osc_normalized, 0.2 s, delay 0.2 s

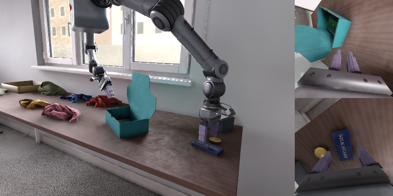R 400 -576 63, 0 0 -100, -96 -28 0, 81. L 124 26 132, 25 -68 -69, -21 66 -72, 22. Base. Camera -150 -1093 387, 42 88 -23, 90 -43 4

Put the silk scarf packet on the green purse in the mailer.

[0.000, -0.010, -0.154, 0.000, 0.000, 0.023, -0.64, 0.000, 0.000, 0.000, 0.000, 0.000, 0.000, 0.54, 0.000, 0.000, 0.000]
